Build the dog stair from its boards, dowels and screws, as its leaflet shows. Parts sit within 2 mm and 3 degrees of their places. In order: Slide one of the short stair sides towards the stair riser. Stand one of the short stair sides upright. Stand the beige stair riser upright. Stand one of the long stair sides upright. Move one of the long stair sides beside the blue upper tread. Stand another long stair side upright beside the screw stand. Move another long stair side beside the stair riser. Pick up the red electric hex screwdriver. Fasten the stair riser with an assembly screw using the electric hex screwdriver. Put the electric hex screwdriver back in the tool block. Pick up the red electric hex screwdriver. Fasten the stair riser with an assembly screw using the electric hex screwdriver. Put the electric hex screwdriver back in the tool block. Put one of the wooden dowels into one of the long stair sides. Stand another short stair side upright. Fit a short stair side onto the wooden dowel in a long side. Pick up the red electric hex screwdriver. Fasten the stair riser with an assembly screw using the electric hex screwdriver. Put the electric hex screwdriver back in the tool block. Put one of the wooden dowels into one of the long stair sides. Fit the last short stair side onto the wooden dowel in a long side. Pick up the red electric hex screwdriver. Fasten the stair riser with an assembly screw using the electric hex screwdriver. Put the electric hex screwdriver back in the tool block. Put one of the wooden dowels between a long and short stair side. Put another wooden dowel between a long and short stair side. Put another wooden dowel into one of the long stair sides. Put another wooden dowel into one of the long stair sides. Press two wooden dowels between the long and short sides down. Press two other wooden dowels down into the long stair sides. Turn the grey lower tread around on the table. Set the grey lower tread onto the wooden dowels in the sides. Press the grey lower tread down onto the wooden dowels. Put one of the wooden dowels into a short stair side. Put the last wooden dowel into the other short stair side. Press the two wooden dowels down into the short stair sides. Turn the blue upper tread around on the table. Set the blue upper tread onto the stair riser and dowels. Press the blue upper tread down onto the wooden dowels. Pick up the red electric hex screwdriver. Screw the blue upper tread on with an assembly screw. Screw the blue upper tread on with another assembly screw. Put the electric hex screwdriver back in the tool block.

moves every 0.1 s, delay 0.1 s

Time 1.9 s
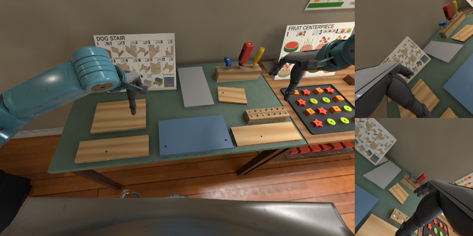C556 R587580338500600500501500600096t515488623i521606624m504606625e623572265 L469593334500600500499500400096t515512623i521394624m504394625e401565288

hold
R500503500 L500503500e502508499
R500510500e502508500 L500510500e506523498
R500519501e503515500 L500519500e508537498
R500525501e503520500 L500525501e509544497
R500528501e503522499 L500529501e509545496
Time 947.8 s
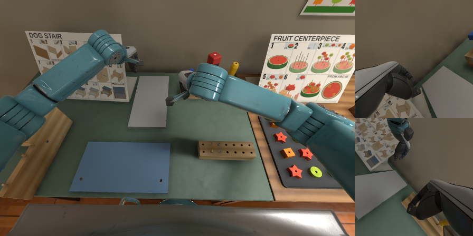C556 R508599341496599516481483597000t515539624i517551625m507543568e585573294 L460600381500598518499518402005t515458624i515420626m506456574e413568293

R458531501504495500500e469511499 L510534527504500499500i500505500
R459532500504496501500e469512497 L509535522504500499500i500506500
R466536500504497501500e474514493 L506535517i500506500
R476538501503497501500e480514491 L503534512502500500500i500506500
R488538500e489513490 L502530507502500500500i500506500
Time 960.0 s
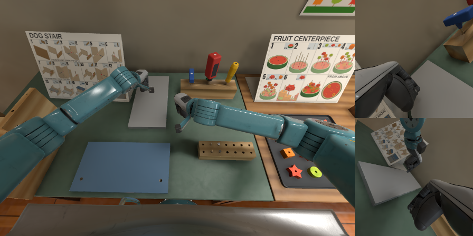C556 R506622342491597521458478588000t521544580i517546624m506543575e591579288 L466623375504598518491518402000t521456581i517453624m506456574e415579286

R488504509498495498500 L476503470491517497500
R487504509498495498500 L475503470491518497500
R488504509498495499500 L475503470491518497500
R489503508498496499500 L475503470490517497500
R491503506498496499500 L477503472491516497500
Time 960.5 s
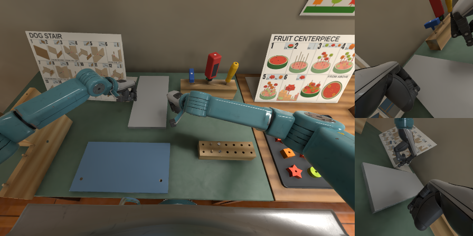C556 R500625346492598516450482585000t521544580i518546624m506543575e585577292 L454625359511599500462505408000t521456581i517453624m506456574e397572278

R492503505499496499500 L480502476492515497500
R493502505499497499500 L484502481493512498500
R496501503 L491501490
L497501496498502499500
hold
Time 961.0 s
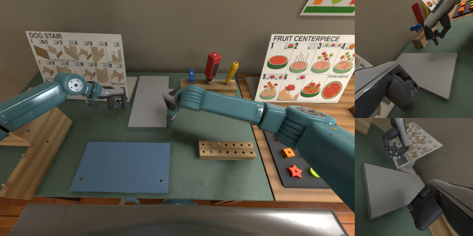C556 R496626349494599513445485582000t521544580i518546624m506543575e580575294 L445626348513598486442496418000t521456581i517453624m506456574e390568273

R500500500 L500500500500500500500
hold
hold
R499508500 L501508500
R498520500 L502520500
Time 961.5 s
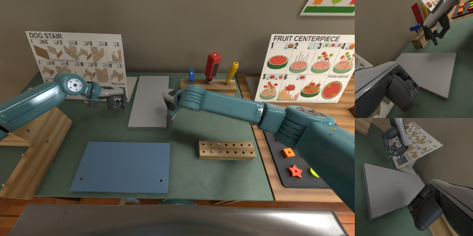C556 R496626349493599513445485582000t521544580i518546624m506543575e580575294 L445626347514598485442496419000t521456581i517453624m506456574e390568273

R498526500 L503526500
R498524501e494507497 L503524500
R497517500 L504516500
R495509500 L505509500
R493503500 L507503500501500500500
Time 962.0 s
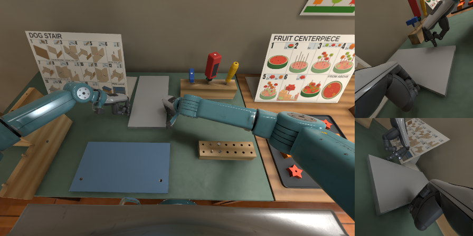C556 R495636349493599513445486582000t521544580i518546624m506543575e577579292 L446636347514598485442496419000t521456581i517453624m506456574e393572273

R492501500 L508502500
R492500499i499502501 L508501499
Ri499502501
R493500498i499504501
Ri499506502
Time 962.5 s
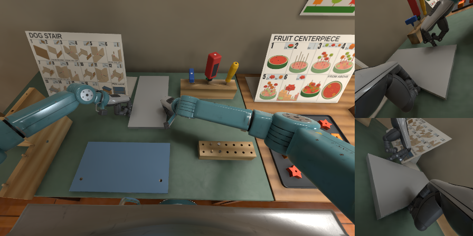C556 R494637350494599513446486583000t521543581i518542622m506543575e575579292 L448637348513598486442496418000t521456580i518456623m506456574e394573274

Ri498509503
Ri498510503 Li499495502
hold
R495500497500499501500i498511503 L509500498i499494502
R502500497500498501500i498511504 L516500493500500499500i499492503
R510500496500497501500i498512504 L525500487500499499500
R517500496500496501500i498509503 L532500483499498499500i498490503
R518501495499496501500i498510503 L536501481499497499500i498489504
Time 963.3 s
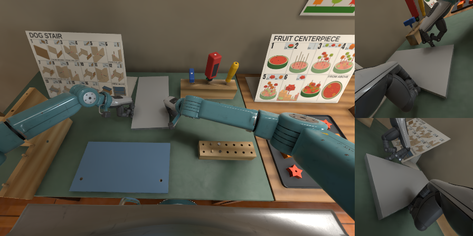C556 R498637349494599514444485581000t521543580i518545624m506543575e578579292 L452637345513598487444496417000t521456580i518458623m506456574e394573273

R518501496499496501500i498510503 L536501481500497499500
R516500496499496501500 L535501482500497499500i498487504
R514501497500496501500 L534500483500497499500i498486504
R510501497500496501500 L530500486500497499500i498487504
R503501497 L521500492i498485504
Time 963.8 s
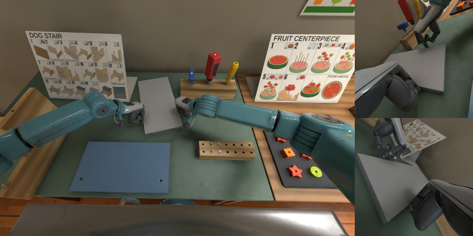C556 R511637349493599514439485578000t521544580i517550625m506543575e591576290 L466637336514598487450496414000t521456580i518457623m506456574e396578271

hold
Li498485504
Li498486504
R492501495499498501500 L508500500
R496500494i499505501 L513500495500500498500i498485504e504501503
R503500492499496501500 L522500488500499498500i497484504
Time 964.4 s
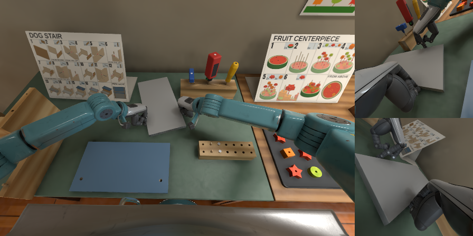C556 R512637350493599513439485578000t521544580i517551625m506543575e592576290 L468637335514598487450496413000t521456580i518456623m506456574e396578271

R509500492499495501500 L530500484500498499500i497483505
R511500495499495501500i499503501e513491500 L534499484500497499500
R510500499499495501500i500502501e511489501 L534499486500496499500i497482505
R509500501500494501500e509489502 L533499488500496499500i497482505
R507500500499494501500 L532500490500496499500i497482505
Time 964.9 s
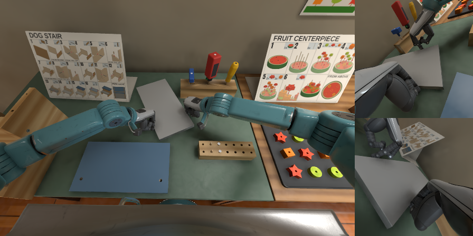C556 R519637349493599513435486575000t521544580i516552626m506543575e598572289 L478637329515598488454496411000t521456580i518457623m506456574e400583271

R506500500499494501500i500501500 L532500490500496499500i497481505
R504500501499494502500 L530499492500496499500i497479505
R503500501499494502500i500498499 L529499493500496499500
R501500502499495501500 L527500494500496499500i496476506
R499500502499495501500i501496499 L525500496500496499500
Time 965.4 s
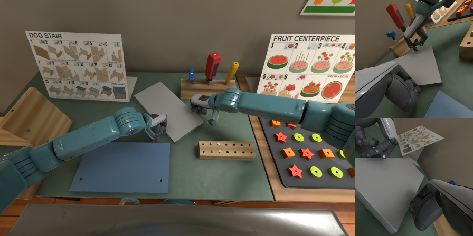C556 R526637352492599512429486569000t521544580i516553626m506543575e602566290 L491637323516598489461496408000t521456580i518456623m506456574e409589272

R496500502499494501500i501496499 L523500498501496499500
R494500503499494501500 L522500499501496500500i497477505
R493500501i501495498 L517500501
Ri501494498 Li496476505
hold
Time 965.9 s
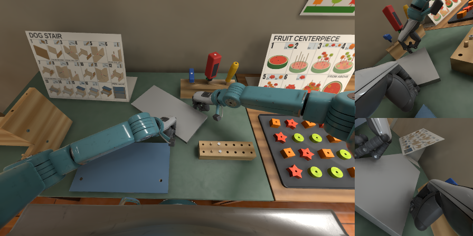C556 R528637356491599511425486564000t521544580i516553626m506543575e600561294 L500637321516598490467496406000t521456580i518455624m506456574e417594272

Ri501493498 Li496475505
Ri501492497
R492500495499498501500 L504500503500499499500
R490501497499496501500i502489496 L507500502500498499500i496473505
R488501499499495501500i502491496 L510500502501497499500
R486500500499495501500i502491496 L511500502501496500500
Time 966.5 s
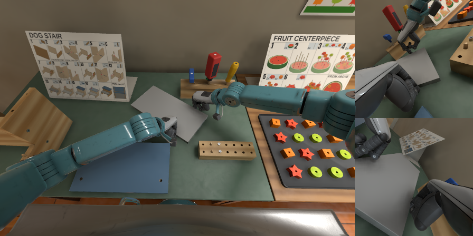C556 R528637357491599511424486563000t521544580i517550625m506543575e599561294 L501637320517598490468496405000t521456580i518455624m506456574e418594272

R486500500499495501500i502491496e489496507 L512500503501496500500
R486500500499495501500i501495498e489497506 L513500503500496500500i496474504
R487500500499495501500i502488495e489500504 L512500504500496500500i496473504
R486500499499495501500i502487495e490503503 L511500504501496500500
R486501498499495501500i503485494 L509500505501496500500i496473504
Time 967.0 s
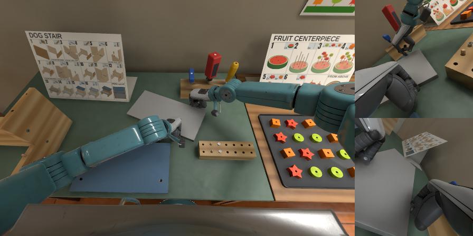C556 R524637361490599511420485558000t521544580i517551625m506543575e593560298 L507637319518598491475495403000t521456580i517453624m506456574e425597272

R485501497498495501500i503485493 L508501505501496500500
R485501496498495501500i503484493 L508500505501495500500
R483501493498495500500i501488494 L507500505501495500500i496471504
R483501493499495500500 L507500505501496500500
R483501494499495501500 L505500505501496500500
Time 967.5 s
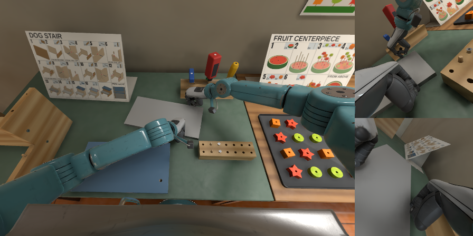C556 R520637363489599510416485553000t521544580i517548624m506543575e589562298 L510637318518598492480496402000t521456580i517454624m506456574e428598271

R485502493498495501500i502488495 L504500506501496500500i496471504
R490501493i503484493 Li496471504
Li496471504
Li496471504
L498501507i496471504
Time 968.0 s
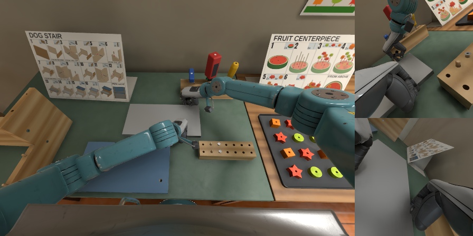C556 R515637363488599510414485549000t521544580i517551625m506543575e586564298 L513637318519598493484496401000t521456580i517453624m506456574e431599271

hold
R497499496 L497500503i496471504e498497503
R497496502 L497498497
R497487502 L494491496
R498474497i502487494 L492480498i497476502
R499467488i502488494e519470505 L490470501500499500500i498484501
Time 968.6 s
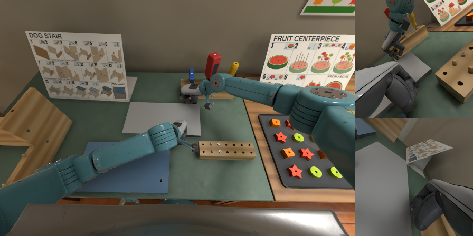C556 R515633364488599509414485548000t521544580i518545623m506543575e584564299 L511635315519598493484496401000t521456580i516440627m506456574e430599270

R499470477e523466503 L490467503i498487501
R498477472i501488494e521471500 L490469505i498488501
R497483472i502486493e517478498 L492473506i498485502
R497489477498499500500i503485493e511486499 L494481508i497480503
R496496483 L496489509
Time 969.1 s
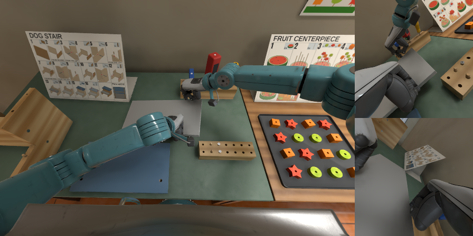C556 R515620357488599511414484549000t521544580i517547624m506543575e594550300 L508622313519598492484495401000t521456580i518457623m506456574e427597273

Ri503485493 Li496474506
Ri503486493
L499495510
Ri503485493 Li495471507
Ri503485493 Li495469507
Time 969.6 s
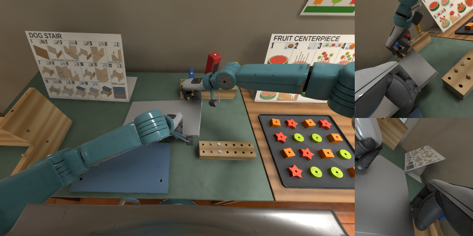C556 R516619356488599511414485549000t521544580i517549625m506543575e595548300 L507621313518598492484495401000t521456580i519461621m506456574e427596274

Ri503483493 Li495468507
R495503491i504482492 L499497509i495467507
R495506492i503484493 L500500511i494467506
R495510494i503484493 L501503513i494466506
R495512495 L502505514i494465506
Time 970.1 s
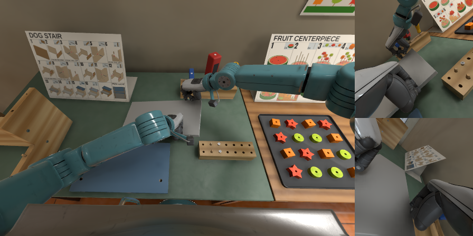C556 R515620356488599511414485549000t521544580i517550625m506543575e595549300 L507622314518598491484494402000t521456580i518459622m506456574e427596274

R495514495i503484493 L503507514i494465506
R494516496 L503508514i494464506
R494517496 L503508515i494463506
R494517497i503484493 L503509516i494463506
R495518496i503484493 L503509516i494463505
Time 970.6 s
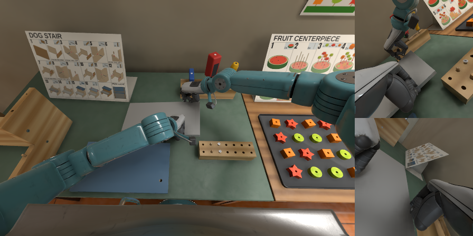C556 R515627359488599511414485549000t521544580i517552626m506543575e591554300 L510627316518598491484494402000t521456580i518457623m506456574e429597273

R494517496i504481492 L502509515i494463505
R494516495i504479491 L501508515i494464505
R494514495 L501507514
R495512494 L501505514
R495510493i504480491 L501503513
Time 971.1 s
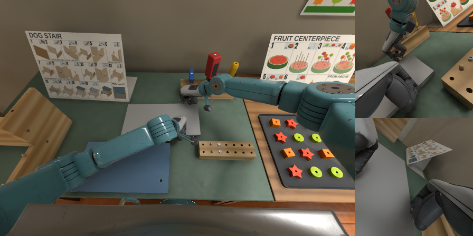C556 R514634362488599511414484549000t521544580i516554626m506543575e587561299 L511634319519598491484494401000t521456580i518455624m506456574e431598272

R495509492i504479491 L500501513
R496507492i504479491 L499500512
R496505491i504480492
hold
Ri504478491
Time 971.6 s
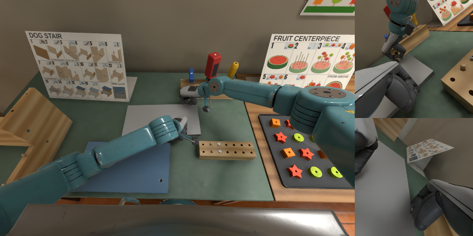C556 R514636363488599511414484549000t521544580i516554626m506543575e584564299 L512636320519598491484494401000t521456580i518455623m506456574e432598272

Ri504479491
hold
R496502491 L497497509
R496502493i504478491 L497497506e498497504
R496502496i504478491 L497497503
R496502498i504480492 L498498501i495467504
R497501499i504482492 L498499500i495468503
R498501501 L498499499i495469502
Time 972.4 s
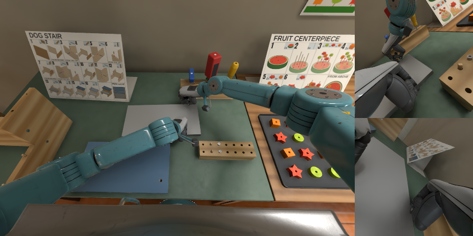C556 R513637364488599510414485549000t521544580i517549625m506543575e582565299 L512635318519598492484495401000t521456580i516447626m506456574e431599272

R499501501i503485493 L498499499i496471501
Li496475501
R499500497 Li497480500
Li498483500
Li498485500
R499500497 Li498487500
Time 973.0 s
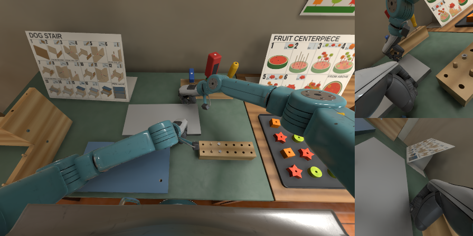C556 R513637366488599510414485548000t521544580i518545623m506543575e580566299 L512635316519598493485496401000t521456580i515438628m506456574e431599271

R499500499 L498500503i498489500
R499500501 L498500500i498490500
R499500502 L498500497i499491500
R500500503i502492496 L499500496i499493500
R500500504i501495497 L499500495i499496500
